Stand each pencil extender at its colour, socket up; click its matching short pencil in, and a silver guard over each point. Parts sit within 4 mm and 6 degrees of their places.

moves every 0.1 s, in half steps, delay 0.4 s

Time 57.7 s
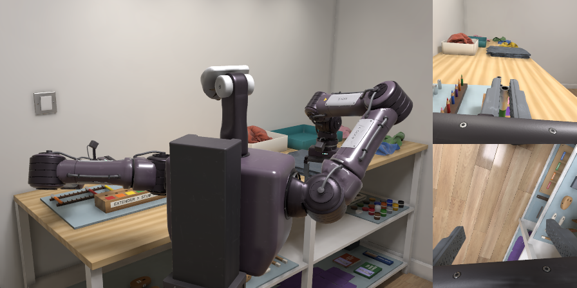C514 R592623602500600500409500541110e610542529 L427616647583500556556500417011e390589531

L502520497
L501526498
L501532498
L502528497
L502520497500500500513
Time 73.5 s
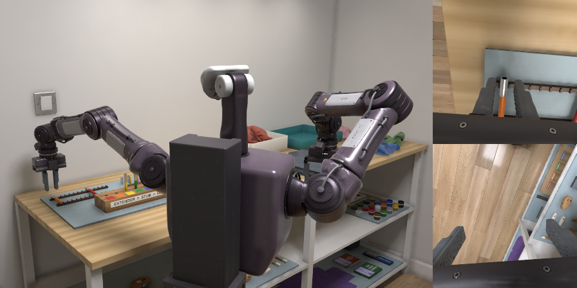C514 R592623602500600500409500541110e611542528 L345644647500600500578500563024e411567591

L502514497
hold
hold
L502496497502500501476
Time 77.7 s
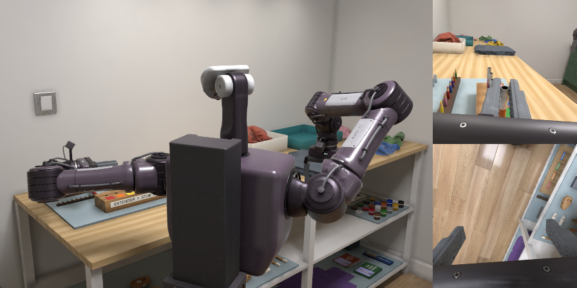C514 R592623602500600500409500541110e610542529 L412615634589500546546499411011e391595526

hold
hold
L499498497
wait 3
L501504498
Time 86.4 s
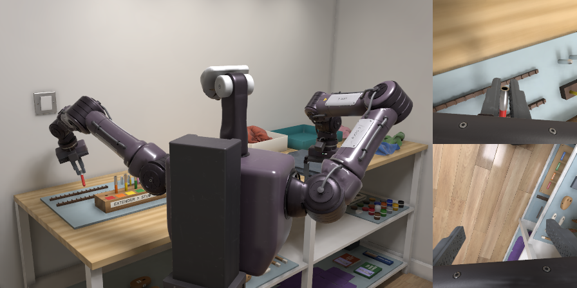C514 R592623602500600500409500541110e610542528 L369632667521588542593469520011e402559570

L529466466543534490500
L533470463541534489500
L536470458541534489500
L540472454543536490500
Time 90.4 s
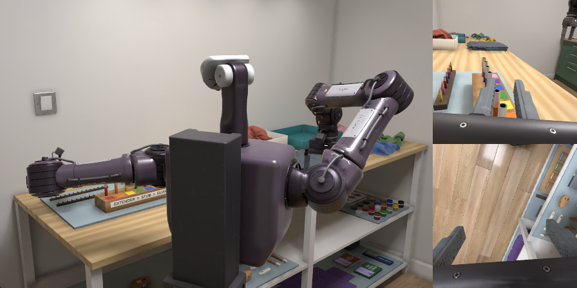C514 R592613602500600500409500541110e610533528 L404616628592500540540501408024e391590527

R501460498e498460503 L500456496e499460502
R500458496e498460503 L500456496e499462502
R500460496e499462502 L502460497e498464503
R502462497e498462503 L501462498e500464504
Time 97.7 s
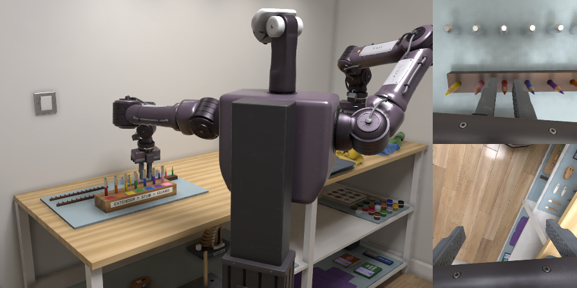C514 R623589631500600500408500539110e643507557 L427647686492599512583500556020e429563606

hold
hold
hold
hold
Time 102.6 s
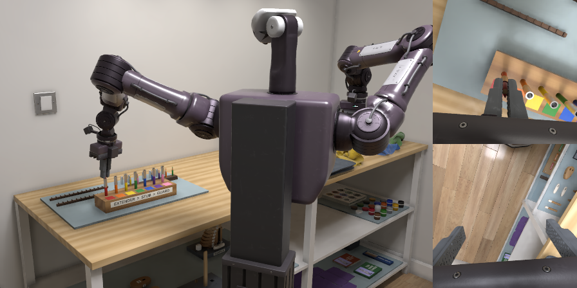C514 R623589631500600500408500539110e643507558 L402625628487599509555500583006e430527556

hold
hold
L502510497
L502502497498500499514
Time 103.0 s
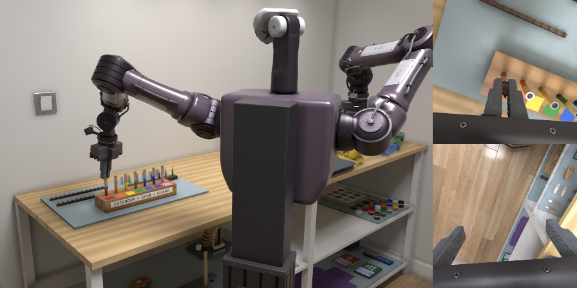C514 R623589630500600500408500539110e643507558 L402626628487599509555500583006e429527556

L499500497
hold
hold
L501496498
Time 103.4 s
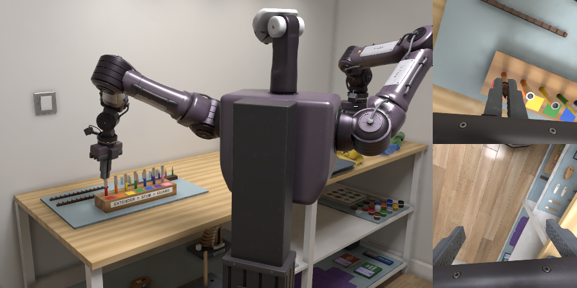C514 R623589631500600500408500539110e643508558 L402626628487599509555500583006e430527556

L490486505
L480478518
L491478549500504500500
L511484577500510500500
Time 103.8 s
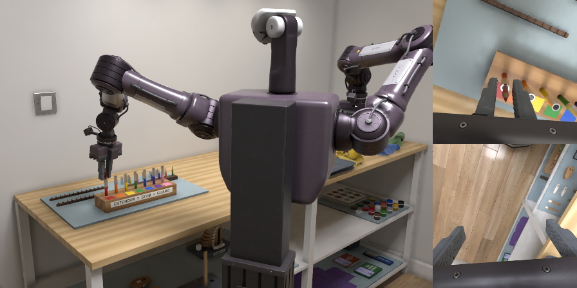C514 R623589631500600500408500539110e643507558 L401626628487599508555500583020e430527556

L541498591500514500500
L562508590500514500500e485530571
L571510588500514500500e486540573
L571510588502514501500
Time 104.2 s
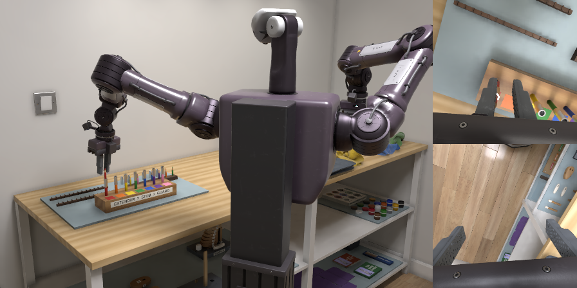C514 R623589631500600500408500539110e643507558 L400622638488599509558500581020e428528565

L571512588502516501500e502532585
L569512587500516500500e511524589
L563512578500512500500e511540582
L554510568502512501500
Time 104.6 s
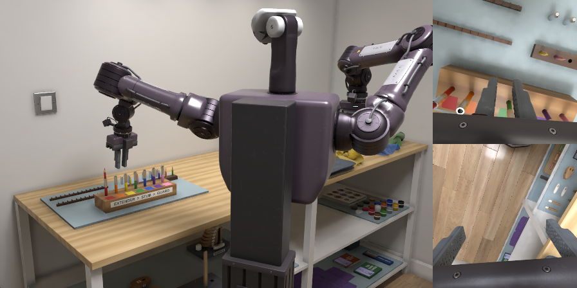C514 R623589631500600500408500539110e643507558 L414624659489599510567500574020e425535581

L547506557503510499500
L532502536501506498500e505566538
L517500518500504500500e506540525
Re498500503 L510498511e507516519
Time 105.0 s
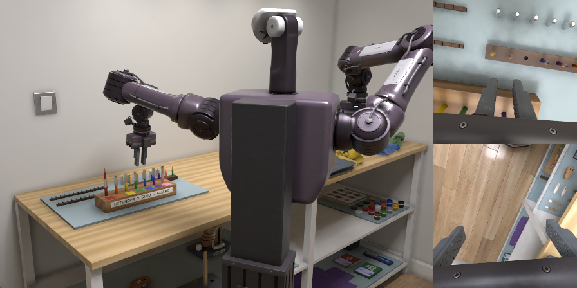C514 R623589631500600500408500539110e643507558 L428627677489599511575501567020e427544598

L512500512502502501500e508502517
L513500513e511482516
L518500513501504498500e516460519
L518498513e520456521
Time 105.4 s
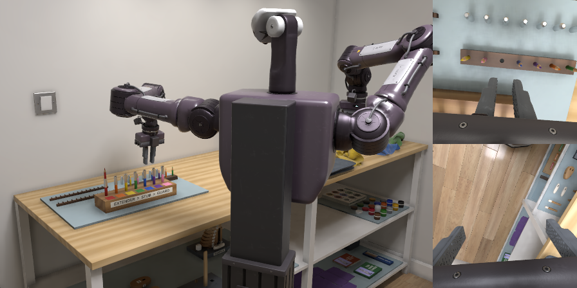C514 R623589631500600500408500539110e643507557 L433628684490599511577501564020e429553604

L515498514500504500500e521462522
L513498513502504501500e521468522
L515498514e521470520
L526506530500504500500e542460539
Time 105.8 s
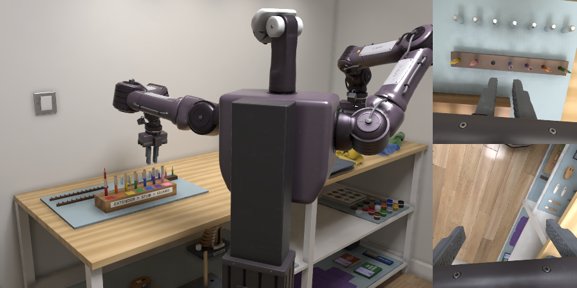C514 R623589631500600500408500539110e643507557 L436629688491599511578500563020e431547608

L544516558500510500500e570456569
L551528559500512500500
L537532539501508498500
L516524517
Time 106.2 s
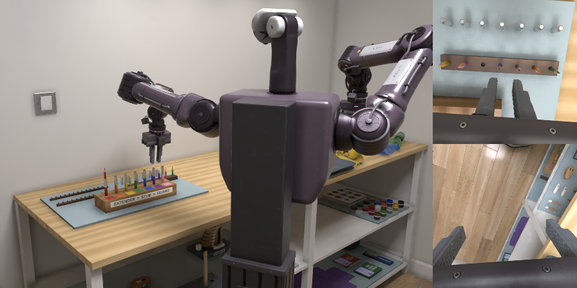C514 R623589631500600500408500539110e643507557 L440630693491599512580500560020e437540614

L502508501
L499498495
hold
hold
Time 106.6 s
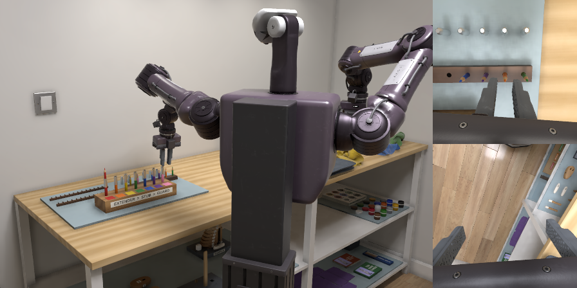C514 R623589631500600500408500539110e643507557 L448636703492599512583500555020e448538624

L501510498
L499524497
L499534495
L499538495
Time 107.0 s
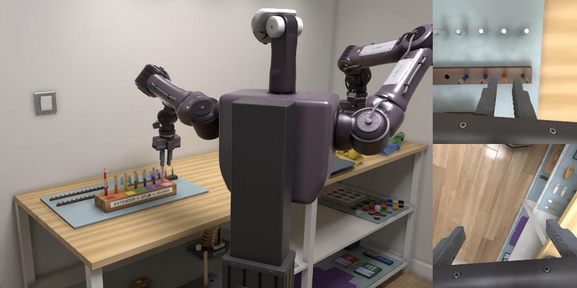C514 R623589631500600500408500539110e643507557 L447636702492599512583500556020e447538624

L500534496
L502526497
L501512498
hold
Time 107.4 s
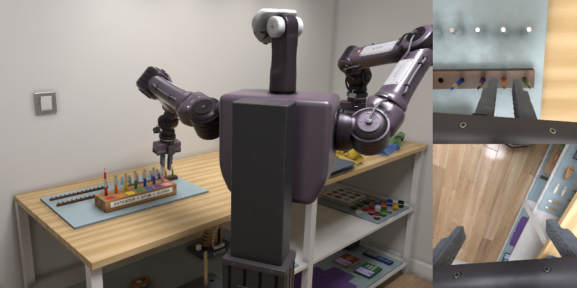C514 R623589631500600500408500539110e643507557 L447644702492599512583500556020e448541626

L500496496
L500498496500500500480
hold
hold
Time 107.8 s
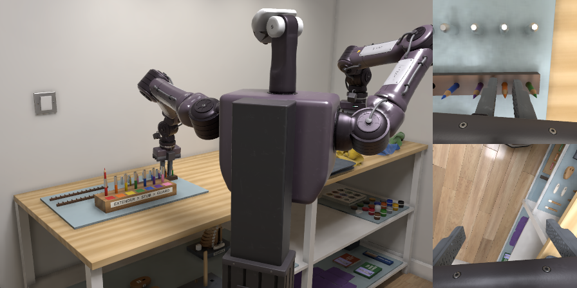C514 R623589631500600500408500539110e643507557 L447648703492599512583500556020e449542627

L502496497
hold
hold
hold
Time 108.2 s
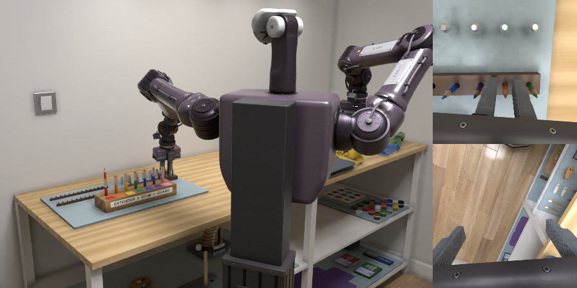C514 R623589631500600500408500539110e643507557 L447648702492599512583500556009e449542627

hold
L499476497
L499452495
L493424481
L481410465499496502500
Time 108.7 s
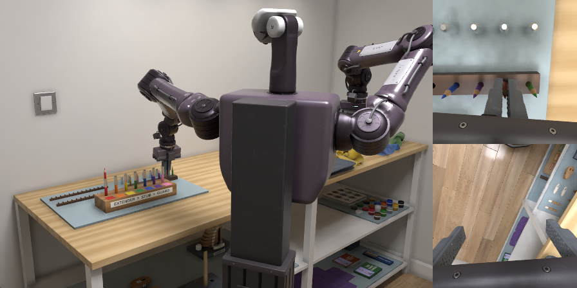C514 R623589631500600500408500539110e643507557 L447648702492599512583500556006e449542627

L469426451499492502500e458492451
L461456441500490500500e448518447
L460472438500490500500
L465478441499492502500e460524450
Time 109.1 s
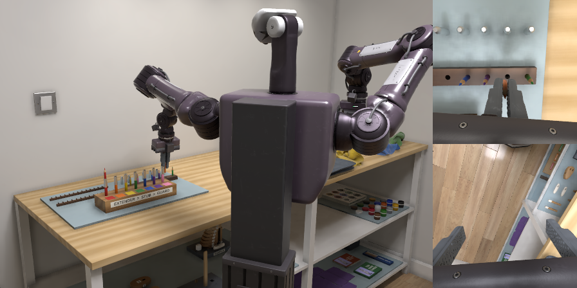C514 R623589631500600500408500539110e643507557 L445633699492599513583500556006e444537620

L471482447499494502500e474508458
L474484451499494502500e485484463
L474484451499494502500e492466463
L467482440500492500500e494454452
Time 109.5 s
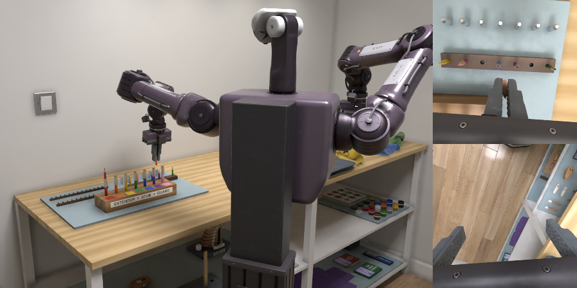C514 R622589631500600500408500539110e643507557 L437626687491599512579499562006e432543607

L454478422500490500500
L443476409500486500500
L438474399498484499500
L439474397498486499500
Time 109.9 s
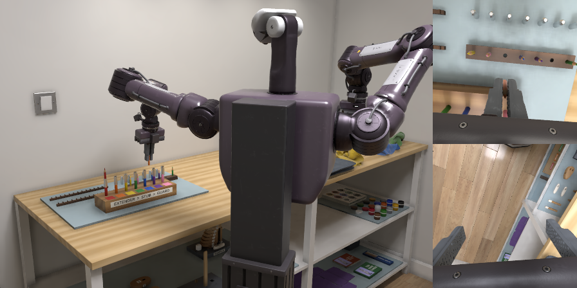C514 R623589631500600500408500539110e643507557 L431623677490599512575500566006e430536597

L440474398500486500500
L446476401500486500500
L460486412500488500500
L480500429497492501500
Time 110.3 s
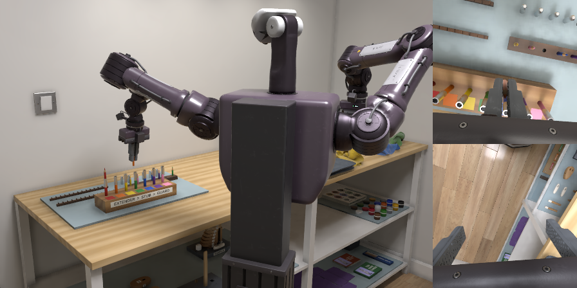C514 R623589631500600500408500539110e643507557 L419618659489599510569500573006e429526583

L499512452
L508518475
L507512488
L503502495
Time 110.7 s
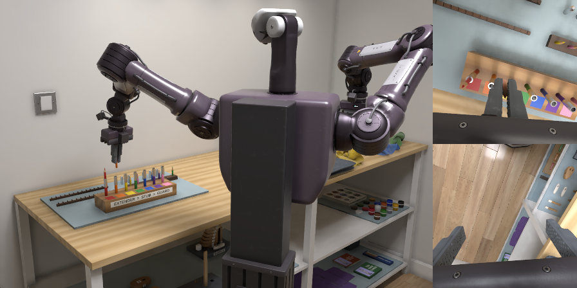C514 R623589630500600500408500539110e643507558 L409615637488599509561500579006e433519562

hold
hold
L499506497
L499514497
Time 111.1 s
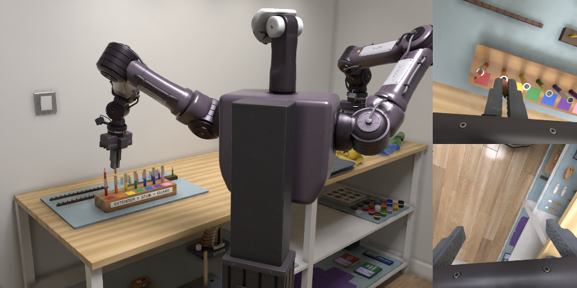C514 R623589631500600500408500539110e643507558 L410618634488599509561501579006e433519560

L501518498503500499500
L501514498
hold
L502500497
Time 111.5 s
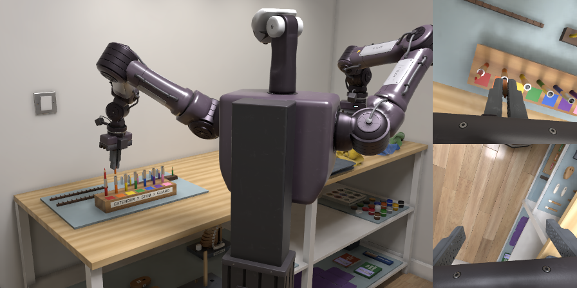C514 R623589631500600500408500539110e643507558 L409619634488599508561501579006e433520561

hold
hold
L499508497
L499518497
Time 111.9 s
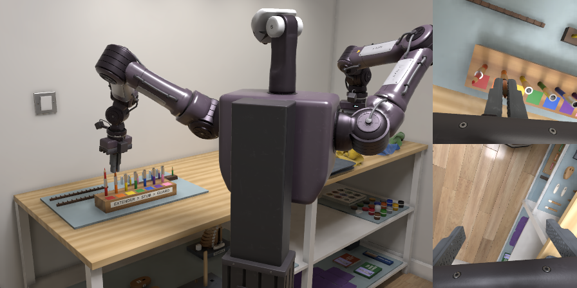C514 R623589631500600500408500539110e643507558 L409622634488599510561499579006e432521561

L501520498
L501518498
L502518497
L503522495
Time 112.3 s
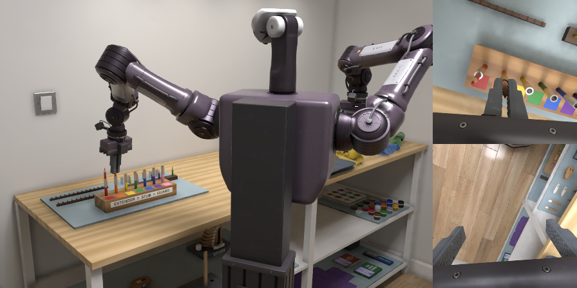C514 R623589631500600500408500539110e643507558 L409624634488599509561500579006e432521561

L500522496
L499522497
L499522497497500498500
hold
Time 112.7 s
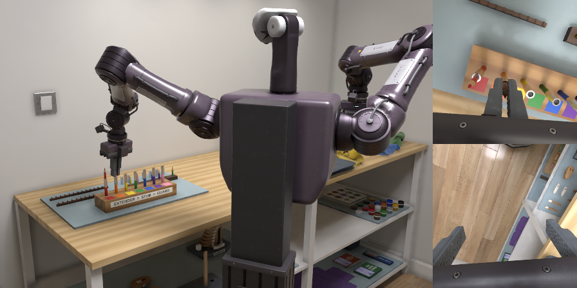C514 R623589630500600500408500539110e643507558 L410625634488599511561499579006e431522562

hold
L503514495
L502504497498500499514
L500500496
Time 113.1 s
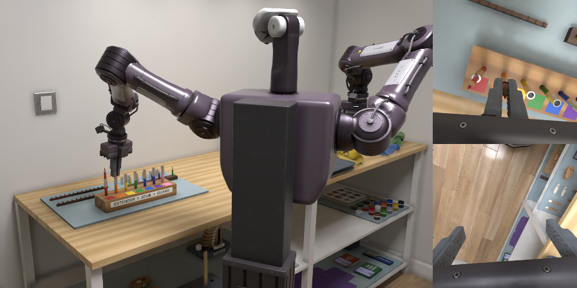C514 R623589630500600500408500539110e642507558 L409626634488599510561500580006e431522562

L500498496
hold
hold
hold
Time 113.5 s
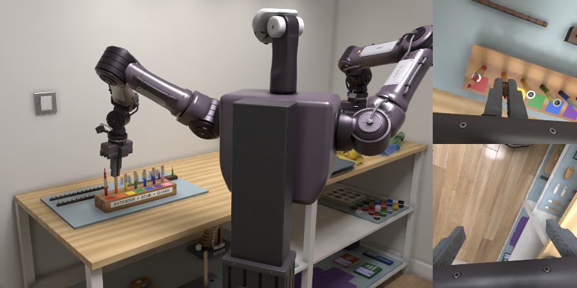C514 R623589631500600500408500539110e642507558 L409626634488599509561500580006e431522562

hold
L492492505
L478482517
L477482545500506500500
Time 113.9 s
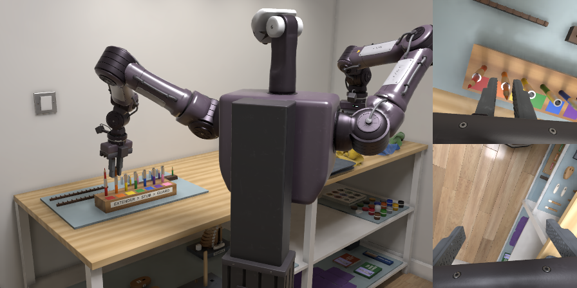C514 R623589631500600500408500539110e643507558 L409626634488599509561500580020e432522562

L490492581500516500500
L509508604500524500500e481536585
L527522610500528500500
L536532606500528500500
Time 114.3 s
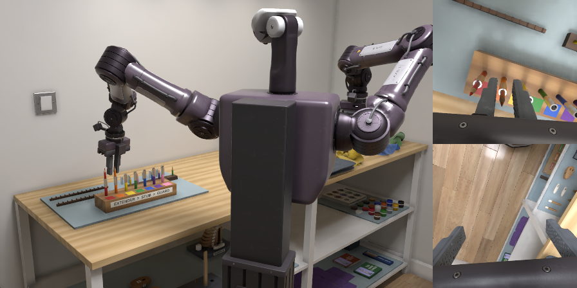C514 R623589630500600500408500539110e643507558 L406623639488599509562500578020e431522566

L538538603502528501500
L529542579502522501500
L516542543502512501500
L507528516502506501500
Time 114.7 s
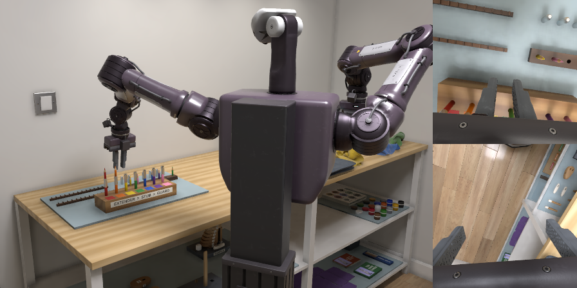C514 R623589631500600500408500539110e643507558 L410627663491599511576500565020e428531586

L503508502
hold
hold
L501500498
